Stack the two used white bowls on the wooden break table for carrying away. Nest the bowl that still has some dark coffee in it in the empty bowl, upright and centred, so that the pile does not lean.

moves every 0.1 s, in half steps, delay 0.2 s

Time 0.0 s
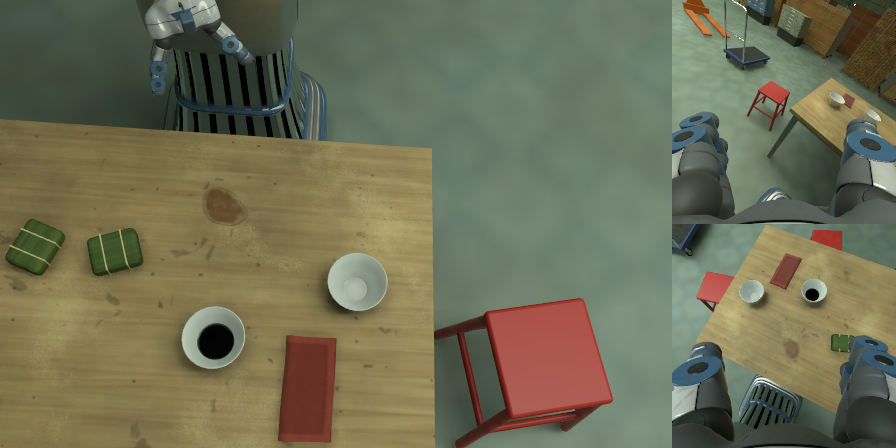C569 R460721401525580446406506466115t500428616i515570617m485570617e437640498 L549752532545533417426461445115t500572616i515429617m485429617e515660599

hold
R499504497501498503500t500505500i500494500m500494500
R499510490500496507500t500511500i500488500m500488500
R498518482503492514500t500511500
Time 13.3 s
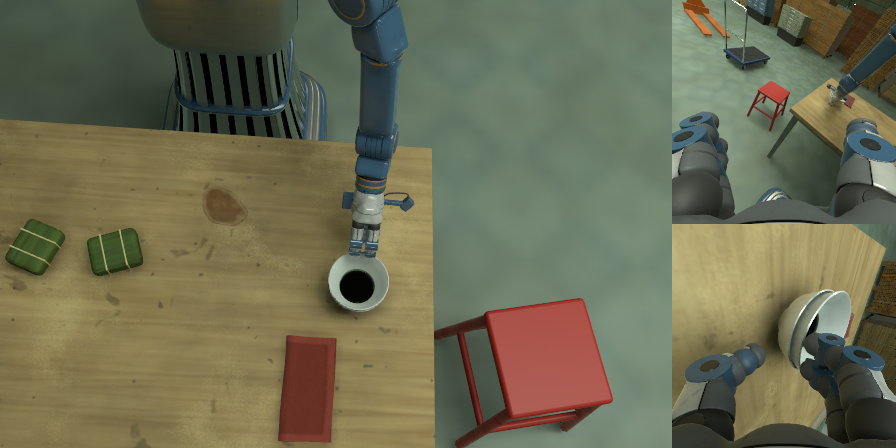C569 R532812364493575434492434425037t500470616i516529618m485529617e523700426 L549752532545533417426461445115t500572616i515429617m485429617e514660599

R503428533
R501424539
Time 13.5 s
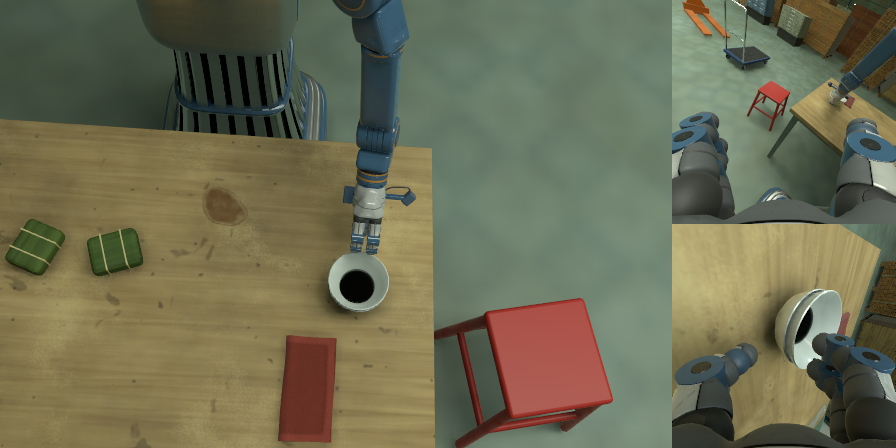C569 R532808366494575434492434425054t500461616i516538618m485537618e523695427 L549752532545533417426461445115t500572616i515429617m485429617e514660599

R503428540
R502438537
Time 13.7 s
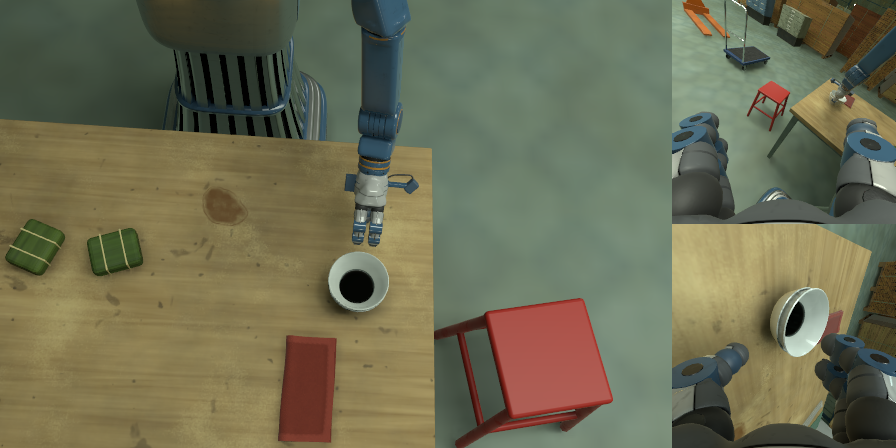C569 R532800369494575434492434425068t500454616i516545618m485544618e522687430 L549752532545533417426461445115t500572616i515429617m485429617e514660599

R503454528
R503470521
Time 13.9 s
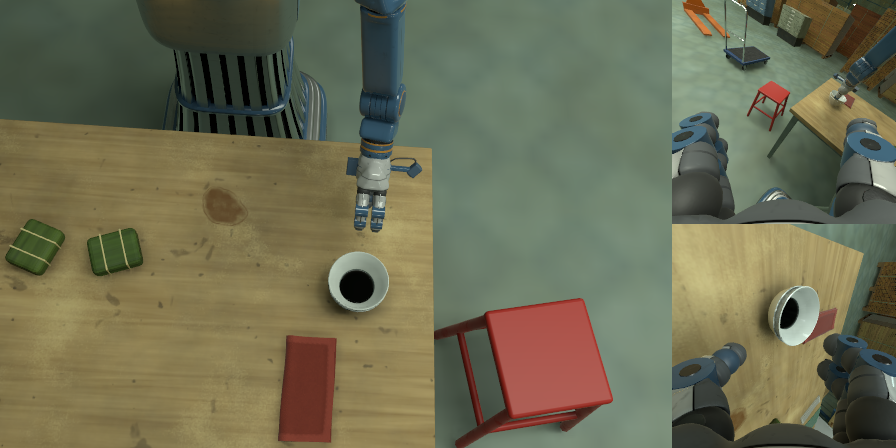C569 R532792374494575434492434425071t500452616i516546618m485546618e520679434 L549752532545533417426461445115t500572616i515429617m485429617e514660599

R501484510
hold
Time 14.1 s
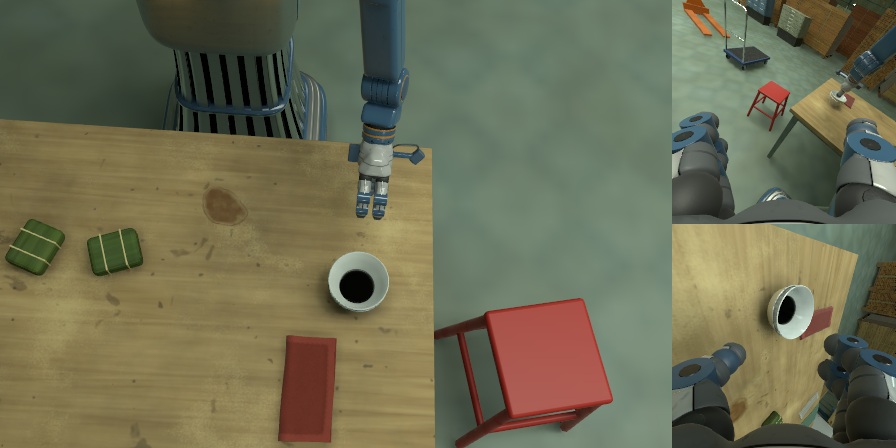C569 R533786377494575434492434425072t500452616i516546618m485546617e518674437 L549752532545533417426461445115t500572616i515429617m485429617e514660599

hold
hold
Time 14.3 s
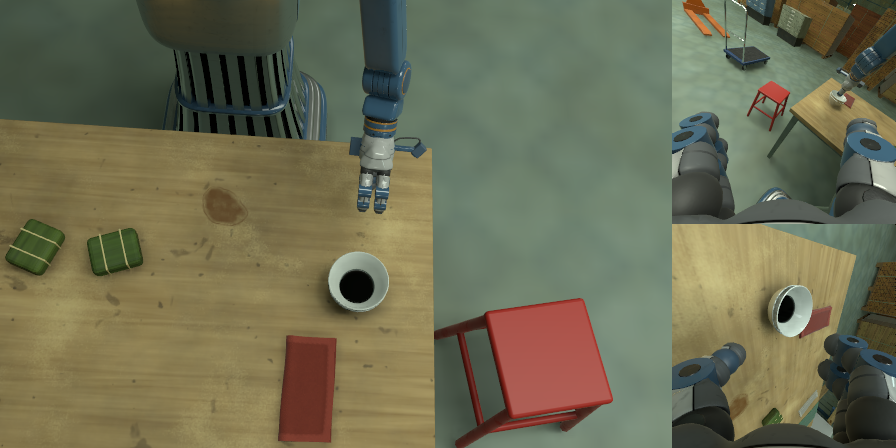C569 R533784379494575434492434425072t500452616i516547618m485546617e517672438 L549752532545533417426461445115t500572616i515429617m485429617e514660599

hold
hold
R500502500
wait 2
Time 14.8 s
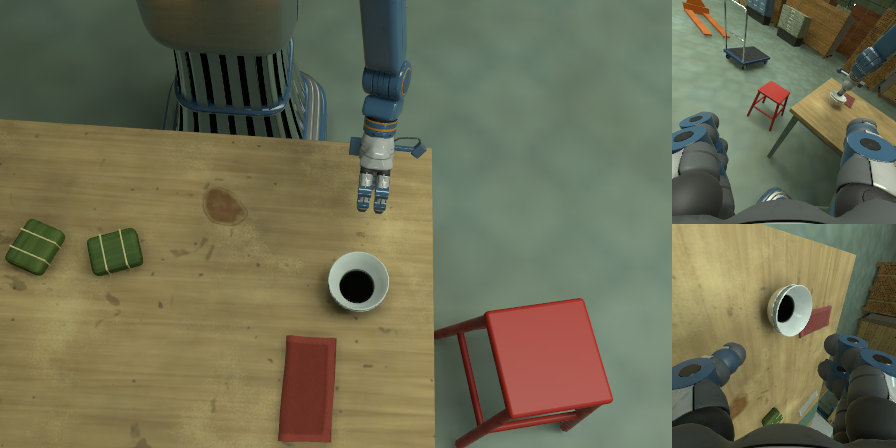C569 R533784379493575434492434425072t500452616i516547618m485546617e517672438 L549752532545533417426461445115t500572616i515429617m485429617e514660599

hold
hold
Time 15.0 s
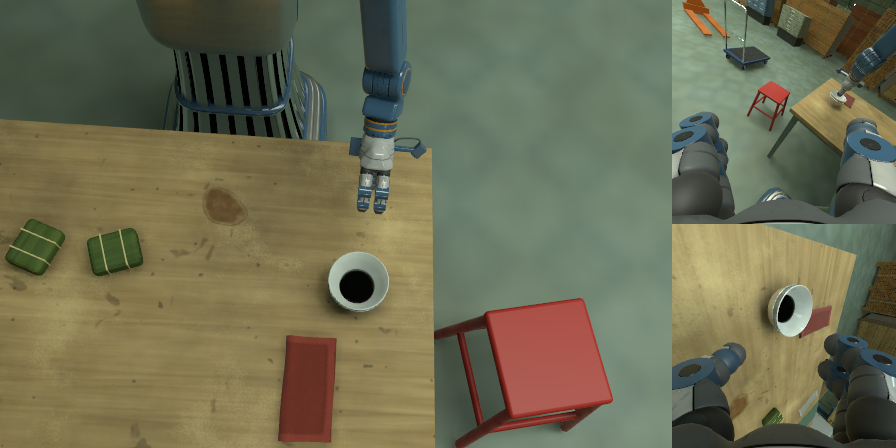C569 R533785379493575434492434425072t500452616i516547618m485546617e518673437 L549752532545533417426461445115t500572616i515429617m485429617e514660599

hold
hold
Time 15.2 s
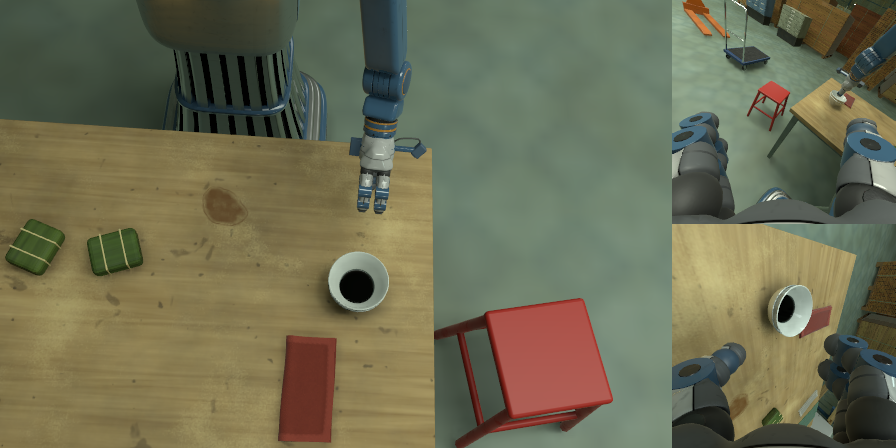C569 R533785379493575434492434425072t500452616i516547618m485546617e518673437 L549752532545533417426461445115t500572616i515429617m485429617e514660599

hold
hold
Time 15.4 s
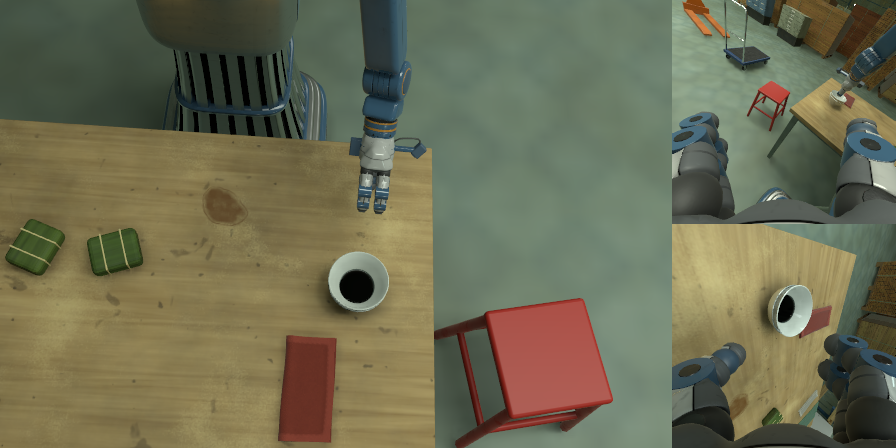C569 R533785379493575434492434425072t500452616i516547618m485546617e518673437 L549752532545533417426461445115t500572616i515429617m485429617e514660599

hold
hold
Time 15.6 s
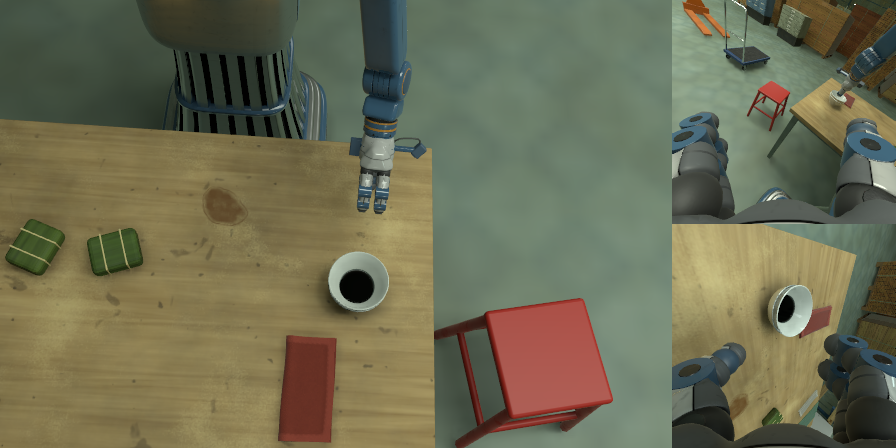C569 R533785379493575434492434425072t500452616i516547618m485546617e518673437 L549752532545533417426461445115t500572616i515429617m485429617e514660599

done
